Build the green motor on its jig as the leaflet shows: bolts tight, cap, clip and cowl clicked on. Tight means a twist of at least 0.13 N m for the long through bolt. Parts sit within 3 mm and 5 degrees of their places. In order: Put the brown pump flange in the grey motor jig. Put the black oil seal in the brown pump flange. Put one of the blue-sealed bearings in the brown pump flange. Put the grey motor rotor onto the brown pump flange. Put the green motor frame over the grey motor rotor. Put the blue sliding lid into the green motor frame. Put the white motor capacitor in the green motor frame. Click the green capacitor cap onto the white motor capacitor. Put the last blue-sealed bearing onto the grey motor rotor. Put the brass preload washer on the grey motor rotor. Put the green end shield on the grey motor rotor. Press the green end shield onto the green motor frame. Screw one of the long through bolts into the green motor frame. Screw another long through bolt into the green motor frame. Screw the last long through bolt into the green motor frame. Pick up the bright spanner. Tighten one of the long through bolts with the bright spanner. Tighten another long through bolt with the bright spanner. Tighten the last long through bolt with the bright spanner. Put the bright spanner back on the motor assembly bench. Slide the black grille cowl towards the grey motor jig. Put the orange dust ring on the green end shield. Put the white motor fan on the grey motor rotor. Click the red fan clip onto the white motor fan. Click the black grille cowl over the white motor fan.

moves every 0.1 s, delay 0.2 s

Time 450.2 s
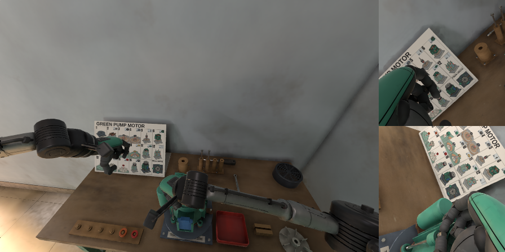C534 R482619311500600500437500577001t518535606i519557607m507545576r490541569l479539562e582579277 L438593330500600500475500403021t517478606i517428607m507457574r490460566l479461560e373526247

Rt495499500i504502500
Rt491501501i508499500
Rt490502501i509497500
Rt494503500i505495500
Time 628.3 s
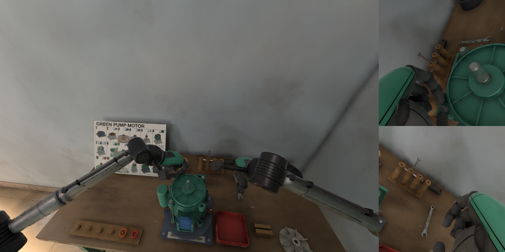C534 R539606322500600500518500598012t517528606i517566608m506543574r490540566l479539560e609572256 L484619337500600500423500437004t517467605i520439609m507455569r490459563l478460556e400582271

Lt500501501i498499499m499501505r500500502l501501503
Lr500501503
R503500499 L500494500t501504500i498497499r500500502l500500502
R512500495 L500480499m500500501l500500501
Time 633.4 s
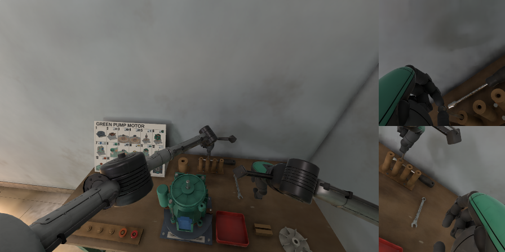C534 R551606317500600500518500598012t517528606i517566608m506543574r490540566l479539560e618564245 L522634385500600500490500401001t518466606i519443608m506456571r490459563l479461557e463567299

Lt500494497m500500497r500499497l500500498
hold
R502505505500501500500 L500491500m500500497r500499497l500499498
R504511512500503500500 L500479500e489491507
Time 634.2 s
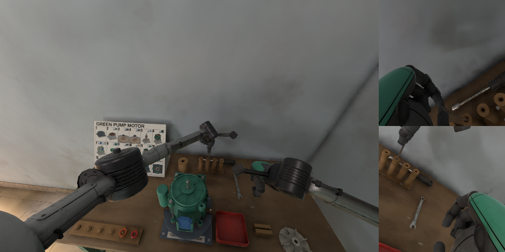C534 R553610321500600500522500598012t517528606i517566608m506543574r490540566l479539560e617567247 L522627386500600500490500401001t517466606i518443608m506456564r490458557l478460552e459564302

R510533533501509500500 L500441499r500499499
R510531532501508500500 L500440498
R509527528501507500500 L498441494499502500500
R508524524501506500500 L497444487499504500500e486480506
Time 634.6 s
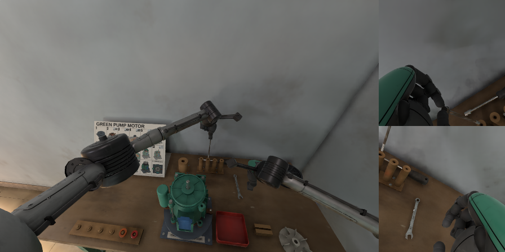C534 R556624334500600500533500594012t517528606i517566608m506543574r490540566l479539560e611574252 L522604385500600500490500401000t517465606i519445608m506455563r490457556l478458551e454557305

R506519519501505500500e489506511 L494454473500508500500e474487505
R505515515501504500500 L491466459500512501500e464500501
R503508510501503500500 L489479448499515501500e461511497
L488489443499517500500e461514495
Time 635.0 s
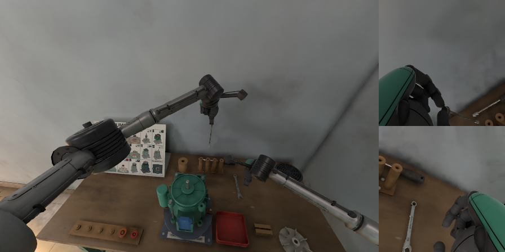C534 R560634344500600500541500591012t517528606i517566608m506543574r490540566l479539560e605578256 L521582380500600500485500401000t517465606i519445608m506455563r490457556l478458551e448549307

L488493442499517500500
L488494442499517500500
L488494442499517501500
L488495442499517501500
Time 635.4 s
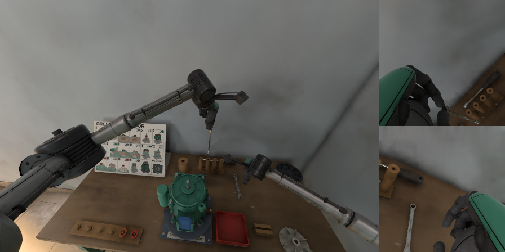C534 R561636347500600500543500590012t517528606i517566608m506543574r490540566l479539560e604578258 L516575356500600501461501408000t517465606i519445608m506455563r490457556l478458551e429555305

L488495442499518501500
L488495442499518500500e475502490
L488494443499517500500
L488495445498516501500
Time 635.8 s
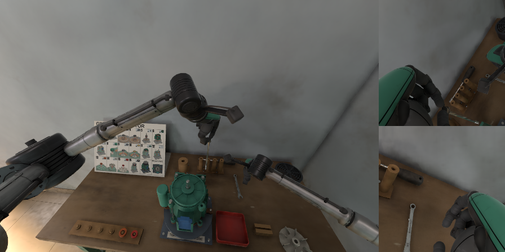C534 R561636347500600500543500590012t517528606i517566608m506543574r490540566l479539560e604578258 L512573335500600501443501418000t517465606i519445608m506455563r490457556l478458551e421557302

L491502453498514501500
L493510463499511500500
L496518478499507500500
L499521491
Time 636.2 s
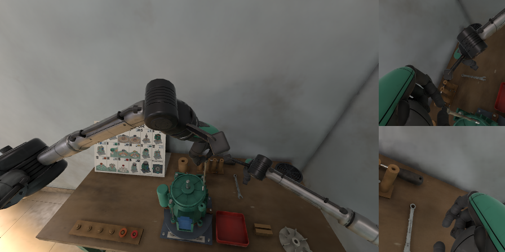C534 R561636347500600500543500590012t517528606i517566608m506543574r490540566l479539560e604578258 L508572314500600501426500432000t517465606i519445608m506455563r490457556l478458551e413558298

L500516499
hold
L500501500
hold
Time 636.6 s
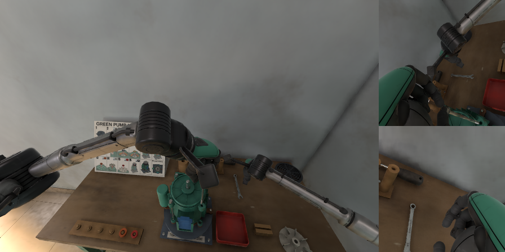C534 R561636347500600500543500590012t517528606i517566608m506543574r490540566l479539560e604578258 L507579308500600500422500437000t517465606i519445608m506455563r490457556l478458551e409562295

hold
L500500500
L501502501499500500500
L501504502498500500500
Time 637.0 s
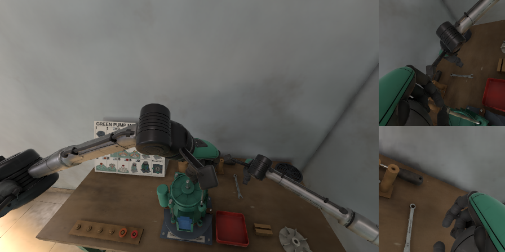C534 R561636347500600500543500590012t517528606i517566608m506543574r490540566l479539560e604578258 L507579308500600500422500437000t517465606i519445608m506455563r490457556l478458551e409562295

L501506502
L500506502498500500500
L500506502
L501505502498500500500
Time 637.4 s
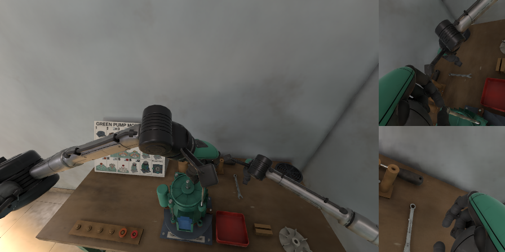C534 R561636347500600500543500590012t517528606i517566608m506543574r490540566l479539560e604578258 L507581309500600498422498437000t517465606i519445608m506455563r490457556l478458551e409563294

L501505502
L501505501
L500506500
L500506499
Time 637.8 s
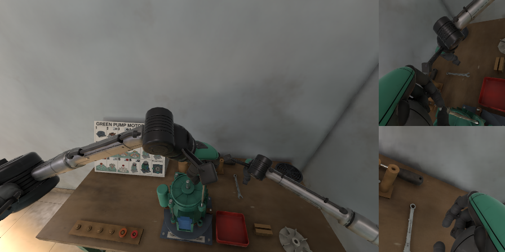C534 R561636347500600500543500590012t517528606i517566608m506543574r490540566l479539560e604578258 L508584310500600496422497437000t517465606i519445608m506455563r490457556l478458551e409564294

L500506500
L500505500
L500506500
L500505500
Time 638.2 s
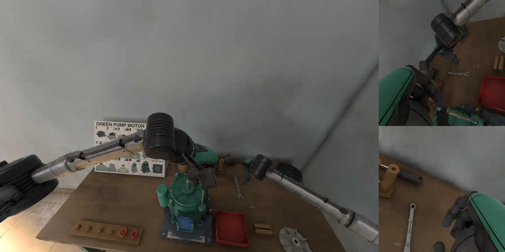C534 R561636347500600500543500590012t517528606i517566608m506543574r490540566l479539560e604578258 L508586310500600496422497437000t517465606i519445608m506455563r490457556l478458551e409565293

L500503500
hold
L500500499
hold
